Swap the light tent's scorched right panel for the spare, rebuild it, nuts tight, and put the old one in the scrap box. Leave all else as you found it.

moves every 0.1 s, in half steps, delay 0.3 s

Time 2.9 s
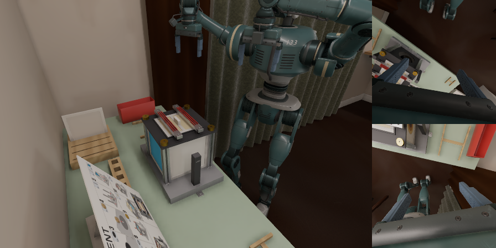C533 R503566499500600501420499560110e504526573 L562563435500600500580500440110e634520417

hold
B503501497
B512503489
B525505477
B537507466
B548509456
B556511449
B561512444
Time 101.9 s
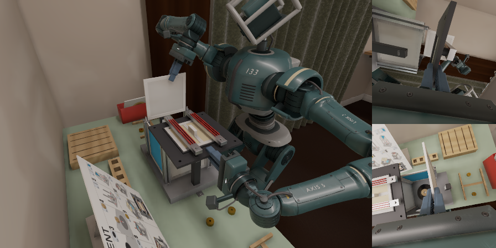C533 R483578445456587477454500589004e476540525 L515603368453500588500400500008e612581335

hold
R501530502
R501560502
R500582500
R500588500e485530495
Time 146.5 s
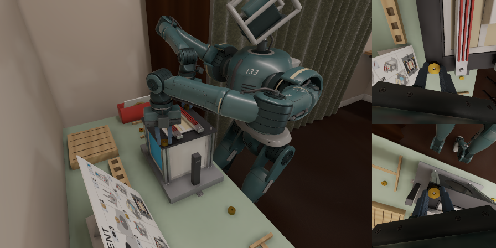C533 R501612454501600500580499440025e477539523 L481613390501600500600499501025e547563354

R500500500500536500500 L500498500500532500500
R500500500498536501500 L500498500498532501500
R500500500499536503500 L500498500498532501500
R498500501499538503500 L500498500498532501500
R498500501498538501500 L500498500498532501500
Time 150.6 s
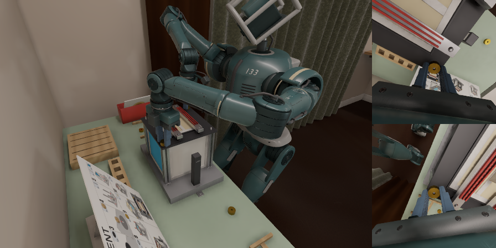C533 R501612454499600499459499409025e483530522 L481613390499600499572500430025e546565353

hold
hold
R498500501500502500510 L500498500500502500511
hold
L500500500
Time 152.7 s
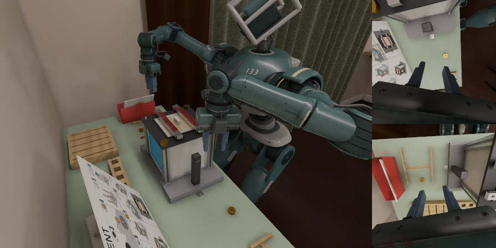C533 R454603481501600500574499433039e481553551 L526605368499600500598501519040e595566334

R469622514501448502500e487540498 L522616490501466497500
R484630505501458502500e487538494 L509620495501474497500
R495628499498466501500e486534487 L499616498500480500500
R499622498498472501500e485536486 L498610501501482502500
R501602497500476500500 L500594500501484502500
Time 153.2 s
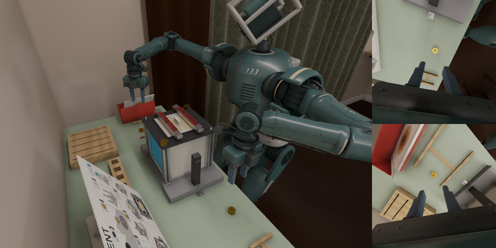C533 R438633490500600500600500494039e478564552 L539635362501600501579499561040e609576334

R502576499500482500500 L500570500498488501500
R500540500 L500538500
R500512500
R499500498498500501500
hold
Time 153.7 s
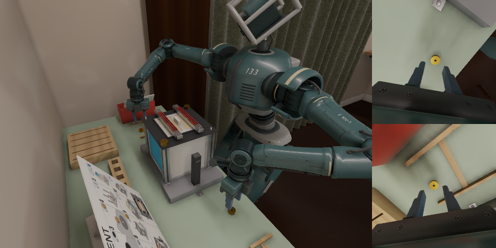C533 R438656490500600500599500513039e474572548 L539657362500600500571500570040e606581334

R500498500500500500500
R500500500500496500496 L500502500500502500496
R501512497500480500500 L501514502502512499500
R501524495502466499500 L502526503502524499500
R500530493502466499500 L500532504500522500500
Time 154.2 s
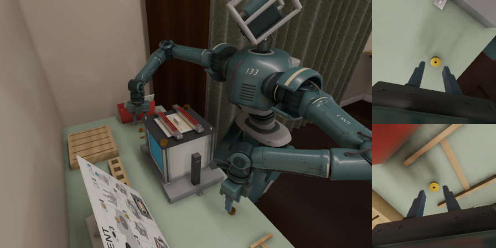C533 R438657490500600500599500514039e474572548 L539657362500600500572500570036e606581334

R499532494500474500500 L502532503500514500500
R499530498500486500500 L501528502500506500500
R500526500 L500524500
R500516500 L500514500
R500506500500500500500 L500504500
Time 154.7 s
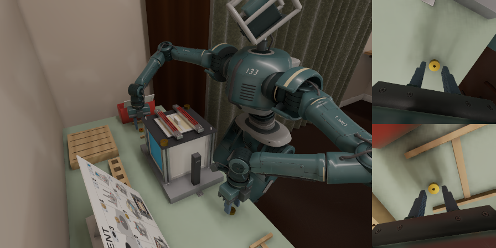C533 R438663488500600500593500537035e473575545 L540664362500600501581499559036e604584334

hold
hold
R500500500500500500480 L500500500500502500480
hold
L500500500500500500500
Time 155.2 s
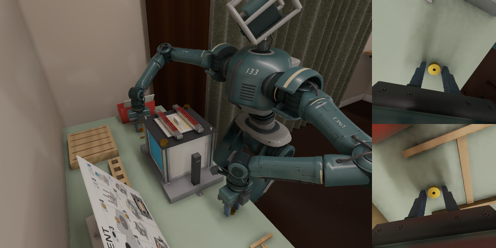C533 R438666489500600500593500538035e472576544 L540666362500600501581499558036e604584334

hold
R500496500 L500496500
R500474500 L500476500
R500446500500496500500e507474512 L500450500500496500500e511480498
R501414502500478500500 L500420500500476500500e516472500
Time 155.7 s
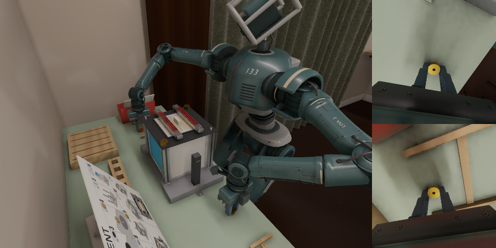C533 R438666489500600500592500538025e472576544 L540666362500600501581499558025e604584334

R501392502500460500500 L502398499500456500500
R500380500502450499500 L502388499500444500500
R500380500502446499500 L503386501500438500500
R500378500502444499500 L500384500502436499500
R500378500502442499500e512462505 L500382500502434499500
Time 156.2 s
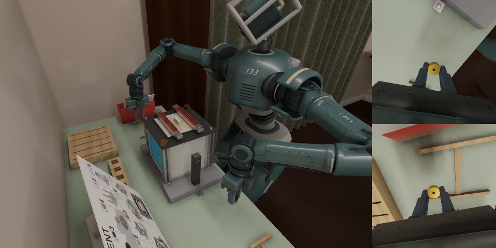C533 R438639488500600500577500564025e476567550 L540641362500600500558500582025e609578334

R503378494502440499500e509458495 L500384504502432499500
R506380483502436499500e503460485 L499386510500428500500e482460501
R515390461502430499500e495460468 L492392526499420498500e465452500
R523406440500424500500e489458453 L485402546502412499500e451450503
R529430416500420500500e484460437 L478420569502404499500e437444507
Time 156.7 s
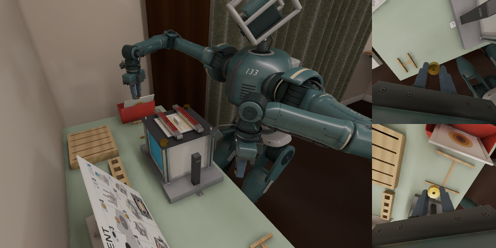C533 R439610487500600500536500593025e478558550 L539613363499600501504500600025e608570334

R537452400502422499500e481466423 L471440589502400499500e425438514
R540476391502428499500e481476416 L466466601502406499500e417438521
R543492387499434498500e482484413 L463484607503412501500e415440529
R544500384499436498500e485488407 L463494612501414502500e411440538
R540502386500438500500e491492406 L464500609503418501500e414440548
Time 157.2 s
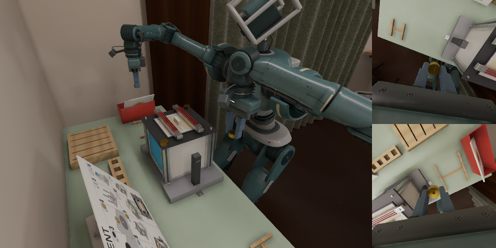C533 R448592461500600501461499592025e474548532 L532593385500600500422500563025e590555337

R539506396500444500500e495498408 L468508600503426501500
R534512411498452501500e499504422 L471514584503438501500
R521528444497470499500e497512455 L482528552503462501500
R507536477499488498500 L492536521503484501500
R501526497500498500500 L498526504
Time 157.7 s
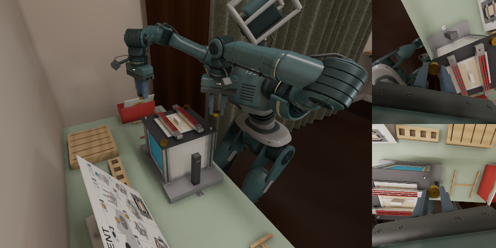C533 R458594434500600501421500562025e472547508 L524594411500600500400500503025e569540349

R500510500 L499510498500498500500
hold
R501500502500500500500
hold
R498502501 L500502500
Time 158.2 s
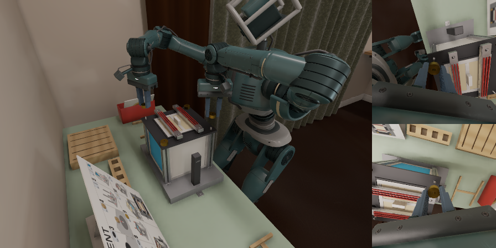C533 R459599432500600500420500560025e471549505 L523599412500600500400500498025e566540350

R497518502 L499520503
R498534504 L499538503
R498538504 L498540501
R499532503 L498532501
R501526502 L499528503
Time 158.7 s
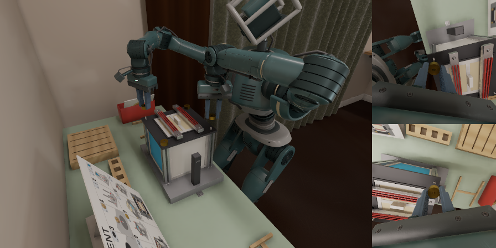C533 R458603433500600500420500560025e471550506 L523603413500600500400500498025e565542350

R500522500 L500524500
R498522501 L500522500
R500522500 L500520500
L500514500
R500504500
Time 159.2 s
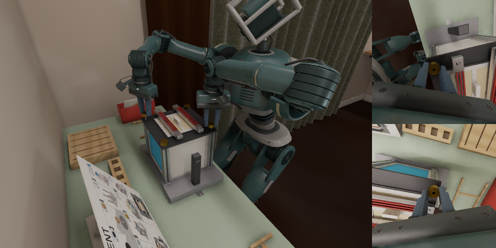C533 R458610433500600500420500560025e469554507 L523610413500600500400500498025e563545350

hold
hold
R500500500500548500500 L500504500500550500500
R500500500500598500500e506482499 L500504500500600500500
R500500500500620500500 L500504500498622501500
R500500500499620503500 L500504500499622503500
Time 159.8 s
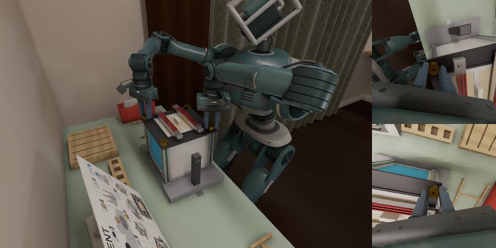C533 R458612433500600500436500577025e469554507 L523612413501600500402500522025e562546349

R499500498499618503500e507480496 L500504500500622500500e495524491
R499500498499618503500 L500504500500622500500
R500500500501620502500 L500502500498624501500
R500500500498620501500e511476496 L499502498498622501500
R498500501498622501500 L501502497498624501500
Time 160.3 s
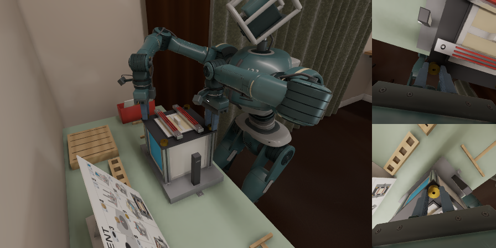C533 R458612433500600500539500592025e471549506 L523612413500600500476500597025e560553347

R498500501501620502500 L501502497498624501500e495522496
R498500501501618502500 L499502498498622501500
R498500501499620503500 L499502498498624501500
R498500501499622503500e515474494 L499502498498624501500
R498500501499620503500 L499502498498620501500
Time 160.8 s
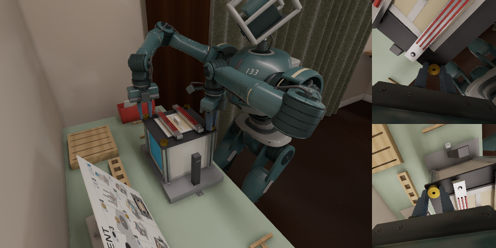C533 R458612433501600500598499518025e474544504 L523612413500600501569499572025e558560346

R498500501501620502500 L499502498498622501500e496516498
R499500503501620502500 L499502498497624502500
R499500503502620503500e509486495 L499500498499624503500
R501500502502618503500e502498499 L499500498499622503500
R501500502501620502500 L499500498499622503500
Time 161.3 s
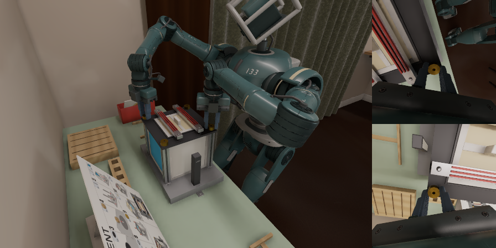C533 R458612433501600499551499414025e477538502 L523612413501600500591500459025e556565346

R501500502501620502500e500500500 L499500498498620501500
R501500502501620502500 L499500498498622501500
R501500502500620500500e498502501 L499500498498622501500
R503500501500620500500 L500500500498622501500e502492499
R503500501499612503500 L500500500498614501500e503484501
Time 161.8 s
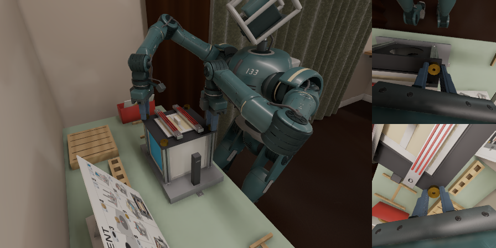C533 R458612433500600500456500410025e478537502 L523612413501600501514501401025e555571346

R503500501501572502500 L500500500498572501500
R500500500500528500500 L500500500498526501500
hold
hold
R500500500500474500510 L499500498498476501510
